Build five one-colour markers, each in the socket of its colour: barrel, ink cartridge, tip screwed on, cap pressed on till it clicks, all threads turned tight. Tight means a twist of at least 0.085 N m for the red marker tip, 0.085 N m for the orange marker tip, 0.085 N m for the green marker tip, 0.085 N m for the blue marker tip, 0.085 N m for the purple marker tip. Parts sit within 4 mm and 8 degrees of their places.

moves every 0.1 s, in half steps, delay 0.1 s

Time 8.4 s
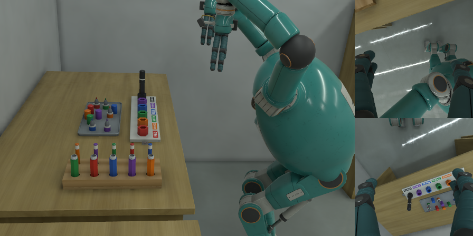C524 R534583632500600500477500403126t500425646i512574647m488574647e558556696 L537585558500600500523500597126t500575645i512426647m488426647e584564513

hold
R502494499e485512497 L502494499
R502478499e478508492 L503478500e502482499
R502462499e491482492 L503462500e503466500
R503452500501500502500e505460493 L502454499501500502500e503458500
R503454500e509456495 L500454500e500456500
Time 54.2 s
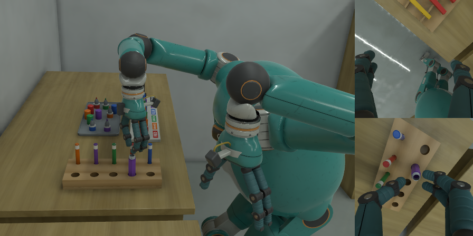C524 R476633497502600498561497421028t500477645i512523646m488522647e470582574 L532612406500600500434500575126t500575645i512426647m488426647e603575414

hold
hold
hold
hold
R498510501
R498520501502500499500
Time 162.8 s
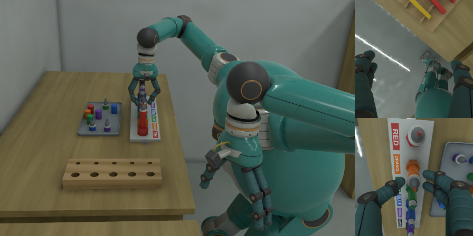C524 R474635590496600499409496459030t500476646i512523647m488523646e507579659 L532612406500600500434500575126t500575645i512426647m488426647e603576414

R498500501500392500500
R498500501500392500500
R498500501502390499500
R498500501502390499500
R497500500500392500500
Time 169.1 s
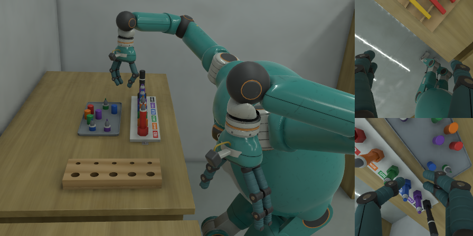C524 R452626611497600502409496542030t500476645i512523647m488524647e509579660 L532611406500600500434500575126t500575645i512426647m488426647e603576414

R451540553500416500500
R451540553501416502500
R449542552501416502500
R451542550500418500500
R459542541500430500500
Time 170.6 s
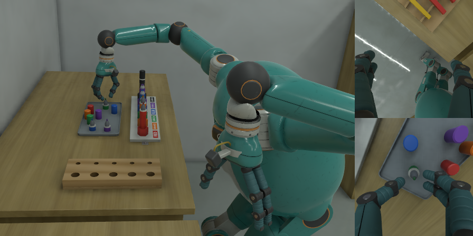C524 R431650632497600497427496431030t500476645i512523647m488524647e503586659 L532612406500600500434500575126t500575645i512426647m488426647e603576414

R500530500t500503500i500496500m500494499
R500520500t500504500i500495500
R500510500m500494499
Rt500504500i500495500m500495500
Rt500504500i500495500m500496500
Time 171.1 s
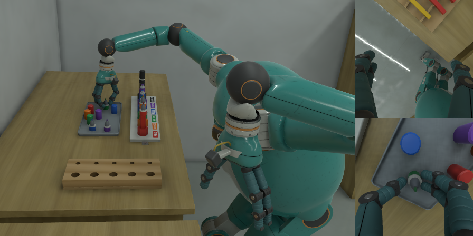C524 R431657632497600497427496431023t500479645i512519647m488519646e503587659 L532612406500600500434500575126t500575645i512426647m488426647e603576414

Rt500504500i500495500m500496500
Rt500499500i500495500m500501500
Rt500502499i500498499m500498499
Rt500508497i500495498m500494498
Rt500513496i500493497m500491497
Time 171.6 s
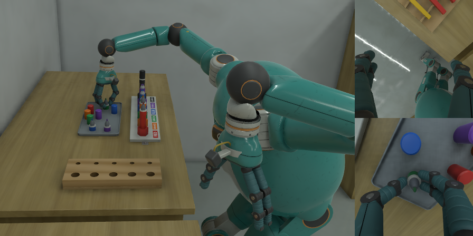C524 R431657632497600497427496431018t500480645i512515647m488517647e503587659 L532612406500600500434500575126t500575645i512426647m488426647e603576414

Rt500509497i500495498m500493498
Ri500494498
hold
R500496500500498500500
R503472497500492500500
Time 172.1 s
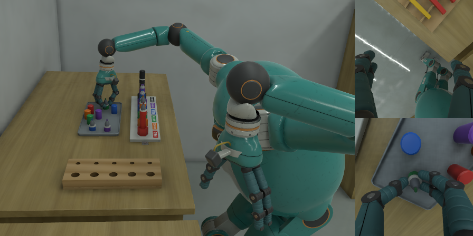C524 R431657632497600497427496431016t500483645i512515647m488516646e503587659 L532612406500600500434500575126t500575645i512426647m488426647e603576414

R508446494500482500500
R521440485500458500500
R534450478500434497500
R539458476500420497500
R541462474499416498500t500508497m500492497
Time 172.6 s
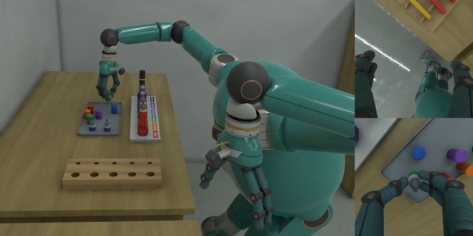C524 R436646629498600497452496412016t500483645i512515647m488516646e506584660 L532612406500600500434500575126t500575645i512426647m488426647e603576414

R540464473499414498500t500510496i500492497m500491497
R541468471499412498500t500511496i500491497m500490497
R541470471499412498500t500512496
R541472471499412498500
R541472471499414498500m500490496
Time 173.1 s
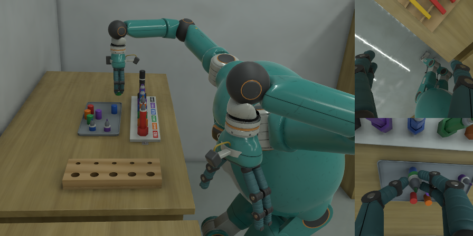C524 R447636621501600496531496405015t500483645i512515646m488516647e510583662 L532612406500600500434500575126t500575645i512426647m488426647e603576414

R541474471499412498500e513488503
R541474471499412498500
R541476471499412498500
R543478473499414498500
R543480473499414498500
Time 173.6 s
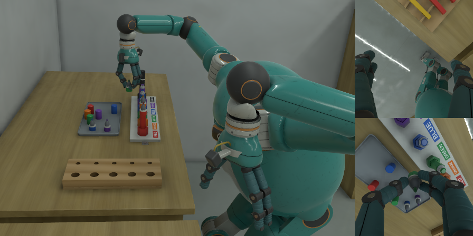C524 R458629614504600498591495458015t500483645i512515646m488515646e513580663 L532612406500600500434500575126t500575645i512426647m488426647e603576414

R541482471500412500500
R541484471500412500500
R541490471499414498500
R538500474500418497500
R532516479500432497500
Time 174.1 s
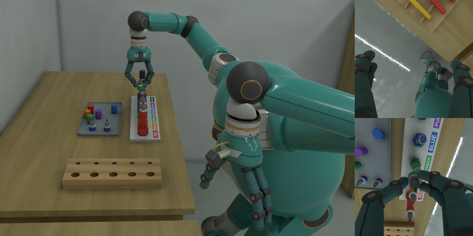C524 R470624606505600502592495538015t500483645i512515646m488515646e514580663 L532612406500600500434500575126t500575645i512426647m488426647e603576413

R523526484499454498500
R512520493500476500500
R503508497500492500500
R500500500
hold
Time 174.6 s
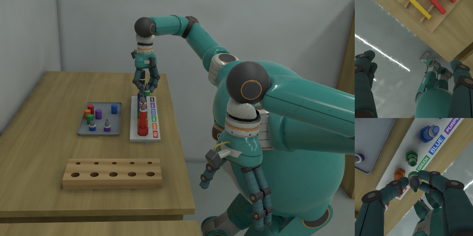C524 R475628603504600504572494569015t500483645i512515646m488515646e514580663 L532612406500600500434500575126t500575645i512426647m488426647e603576414

hold
hold
R489504512498496501500
R479508522497492503500
R481508521497492503500
R489508514498494501500
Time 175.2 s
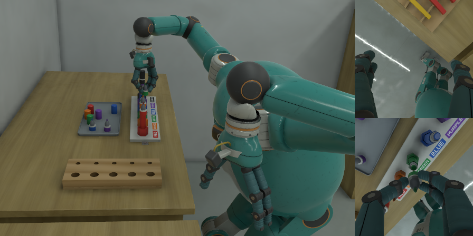C524 R473629605503600503570495571015t500483645i512515646m488515646e515580664 L532612406500600500434500575126t500575645i512426647m488426647e603576413

R494510508
R497514503
R500516500
R502518499
R500516500
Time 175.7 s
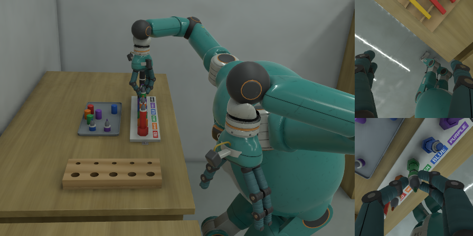C524 R471632607503600502568496573015t500483645i512515646m488515646e516581664 L532612406500600500434500575126t500575645i512426647m488426647e603576414

R500512500
hold
hold
R498504501500528500500
R498504501500558500500
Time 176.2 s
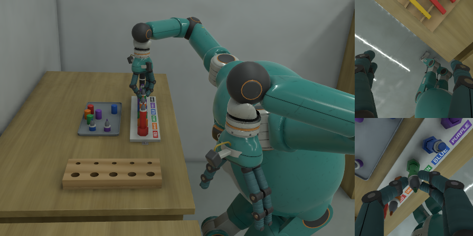C524 R472635607503600502570496572015t500483645i512514646m488515646e516581664 L532612406500600500434500575126t500575645i512426647m488426647e603576414

R500502500500586500500
R500502500500604500500
R498504501498612501500
R498504501498614501500
R500502500499616498500
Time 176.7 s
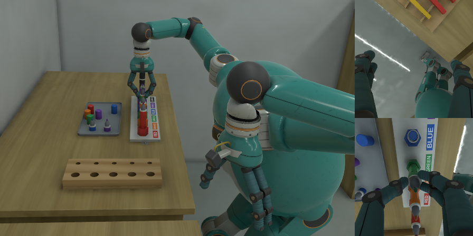C524 R471635607503600499600497493015t500483645i512515646m488516646e518581665 L532612406500600500434500575126t500575645i512426647m488426647e603576414

R500502500499616498500
R500502500500614500500
R500502500500614500500
R500502500500616500500
R500502500500616500500
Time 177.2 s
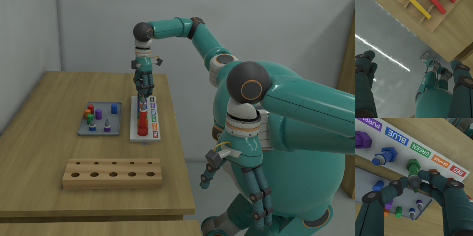C524 R472635607501600496551496414015t500483645i512515646m488516646e520581666 L532612406500600500434500575126t500575645i512426647m488426647e603576414

R500502500500614500500
R500502500500614500500
R499502498498614501500
R499502498498616501500
R499502498500616500500
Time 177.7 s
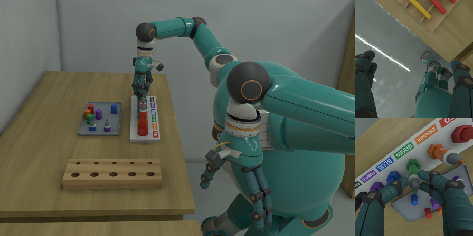C524 R472635607498600497450496413015t500483645i512515646m488516646e522581666 L532612406500600500434500575126t500575645i512426647m488426647e603576413

R499502498500614500500
R499502498500614500500
R500502500500614500500
R500502500500612500500e496496495
R499502498500612500500
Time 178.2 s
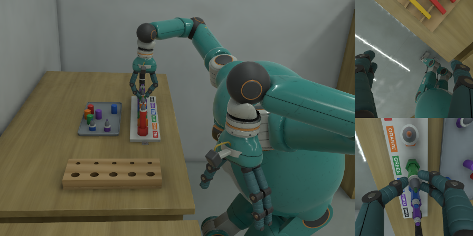C524 R472635607496600501400496502015t500483645i512515646m488516646e520581666 L532612406500600500434500575126t500575645i512426647m488426647e603576414

R499502498500616500500
R498502501500616500500
R498502501498614501500
R499502498498612501500
R499502498500614500500
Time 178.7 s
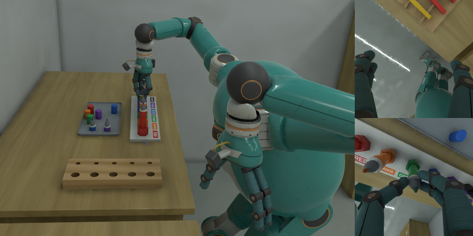C524 R472635607499600503453497588015t500483645i512515646m488516646e518581665 L532612406500600500434500575126t500575645i512426647m488426647e603576413

R498502501500610500500
R498500501500590500500e500494497
R500500500500562500500
R500500500500534500500
hold
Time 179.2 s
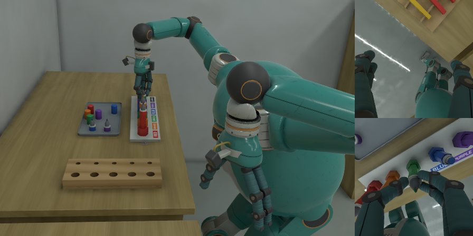C524 R471635607501600503537497593015t500483645i512514646m488516646e517580664 L532612406500600500434500575126t500575645i512426647m488426647e603576414

hold
Rt500509496i500493497m500493498
R500500500t500503499i500498499m500498499
R500498500500492500500t500499500i500501500m500501500
R500498500500478500500t500498500i500502500m500502500
R500500500500442500500t500497500i500503500m500503500
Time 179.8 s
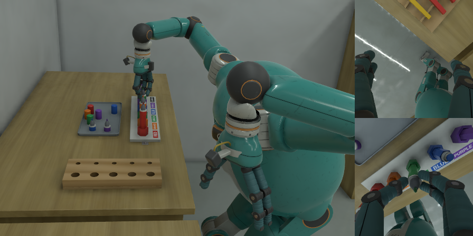C524 R471635607502600503540497592017t500482645i512516647m488517646e517580664 L532612406500600500434500575126t500575645i512426647m488426647e603576414

R502500499501406502500t500496500i500504500m500504500
R502500499501390502500t500495500i500506500m500505500
R501500502500388500500t500497500
R501500502500388500500
R501500502500388500500
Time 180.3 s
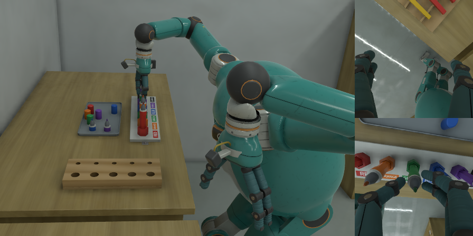C524 R472635607498600503461496592028t500476646i512521647m488522646e518581665 L532612406500600500434500575126t500575645i512426647m488426647e603576414

R501500502500388500500
R501500502500388500500
R501500502500388500500
R500500503500388500500
R500500503500388500500
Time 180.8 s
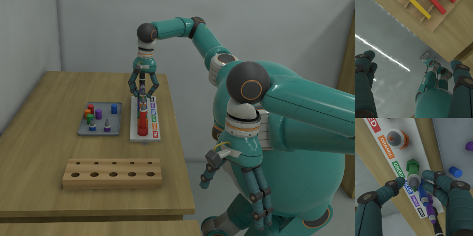C524 R472635607496600500401496512029t500476646i512523647m488523646e521581666 L532612406500600500434500575126t500575645i512426647m488426647e603576414

R500500503500388500500
R498500501500388500500
R498500501500386500500
R498500501501388502500
R498500501501388502500
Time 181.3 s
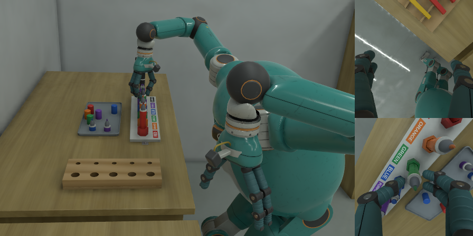C524 R472635608498600496449495414029t500476646i512523647m488523646e522581666 L532612406500600500434500575126t500575645i512426647m488426647e603576414

R497500500500388500500
R497500500500388500500
R499500498502388499500
R499502498502388499500e489498493
R499500498500388500500
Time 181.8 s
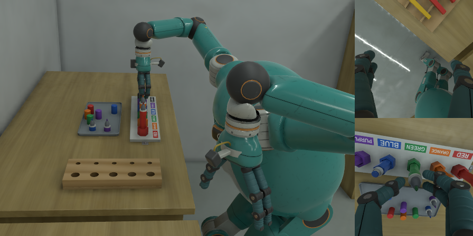C524 R472635608502600496540496409029t500476646i512523647m488523646e520581666 L532611406500600500434500575126t500575645i512426647m488426647e603576414

R499498498498390501500t500504500i500496500m500496500
R500502500500416500500t500505500i500495500m500495500
R499500498501446502500t500505500i500495500
R499500498500474500500t500505500i500495500m500495500
R500500500500492500500t500505500i500495500m500495500
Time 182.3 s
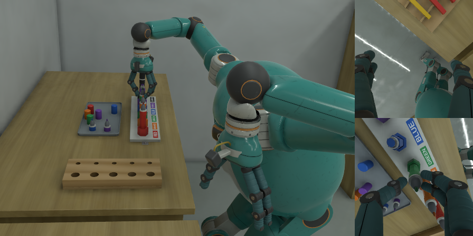C524 R471635607504600499595496468021t500480645i512519647m488519647e518581665 L532612406500600500434500575126t500575645i512426647m488426647e603576414

Rt500502500i500498500m500495500
R500500500500506500500t500503499i500498499m500499499
R500500500500528500500t500508497i500494498m500495498
R501502502500556500500t500513495i500491497m500492497
R501500502500584500500t500513494i500490496m500490496
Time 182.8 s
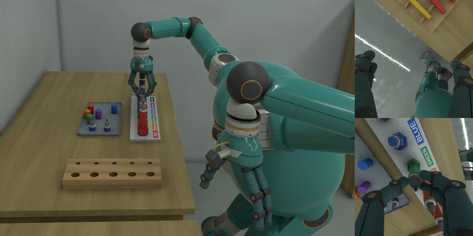C524 R471635607504600498593496463017t500483646i512517647m488517647e518581665 L532612406500600500434500575126t500575645i512426647m488426647e603576413

R501500502500604500500t500513495i500489496m500489496
R501500502500612500500
R501500502500614500500
R501500502500616500500
R502500499500614500500
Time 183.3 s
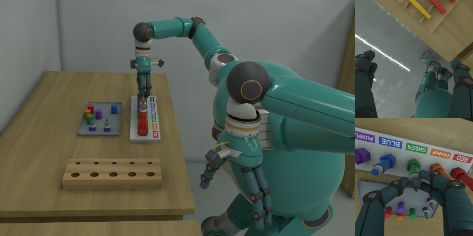C524 R472635608501600496526496403015t500484645i512516647m488516646e521581666 L532612406500600500434500575126t500575645i512426647m488426647e603576414

R502500499500614500500
R502500499498614501500
R502500499498614501500
R500500497500614500500
R500500497500614500500
